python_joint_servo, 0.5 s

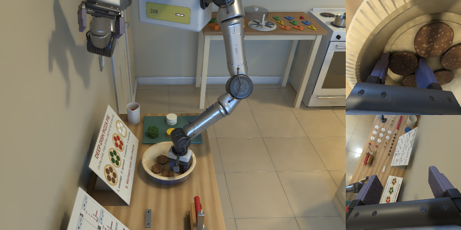R joints 64 -11 -21 95 16 -110 -18, 609 22 727, 64 31 -70, 69 -63 35, 94. L joints 25 25 -70 67 38 -58 49, 393 190 27, 0 0 -100, 5 -100 0, 55. Torso joints 747. Base. Camera 1296 525 1044, -74 -30 -60, -39 92 1
right.servo_j([1.109, -0.194, -0.375, 1.652, 0.276, -1.925, -0.312])
right.gripper.move(0.094)
left.servo_j([0.435, 0.445, -1.229, 1.177, 0.665, -1.018, 0.863])
left.gripper.move(0.055)
torso.move(0.747)
base.move(0.000, 0.000, 0.000)

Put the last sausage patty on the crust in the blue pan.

left.servo_j([0.434, 0.441, -1.229, 1.166, 0.667, -1.013, 0.857])
left.gripper.move(0.061)
